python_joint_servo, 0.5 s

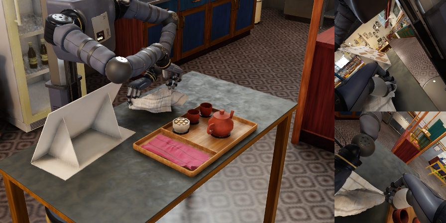R joints 75 19 -95 110 55 -52 30, 405 100 937, 0 0 -100, 35 94 0, 0, tips 16 41 123, 26 50 126, 6 53 123, -10 43 56, -22 42 51. L joints 56 56 -113 120 129 -25 -101, 208 70 830, -14 -40 -91, 31 85 -42, 0, tips 14 -39 125, 24 -50 126, 8 -48 125, -10 -43 56, -22 -42 51. Torso joints 747. Base. Camera 1073 -1495 1710, -35 81 -46, 92 40 0
right.servo_j([1.305, 0.329, -1.665, 1.924, 0.963, -0.910, 0.521])
right.gripper.move(0.000)
right.move_thumb(0.016, 0.041, 0.123)
right.move_index(0.026, 0.050, 0.126)
right.move_middle(0.006, 0.053, 0.123)
right.move_ring(-0.010, 0.043, 0.056)
right.move_little(-0.022, 0.042, 0.051)
left.servo_j([0.971, 0.978, -1.966, 2.091, 2.246, -0.438, -1.759])
left.gripper.move(0.000)
left.move_thumb(0.014, -0.039, 0.125)
left.move_index(0.024, -0.050, 0.126)
left.move_middle(0.008, -0.048, 0.125)
left.move_ring(-0.010, -0.043, 0.056)
left.move_little(-0.022, -0.042, 0.051)
torso.move(0.747)
base.move(0.000, 0.000, 0.000)

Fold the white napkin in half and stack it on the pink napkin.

right.servo_j([1.308, 0.329, -1.663, 1.926, 0.965, -0.912, 0.522])
right.move_thumb(0.017, 0.055, 0.118)
right.move_index(0.020, 0.039, 0.122)
right.move_middle(0.006, 0.049, 0.122)
right.move_ring(-0.011, 0.042, 0.056)
right.move_little(-0.021, 0.041, 0.051)
left.servo_j([1.371, 0.809, -2.370, 2.223, 1.398, -0.238, -0.744])
left.move_thumb(0.017, -0.062, 0.115)
left.move_index(0.020, -0.038, 0.121)
left.move_middle(0.005, -0.038, 0.120)
left.move_little(-0.021, -0.042, 0.051)
torso.move(0.745)
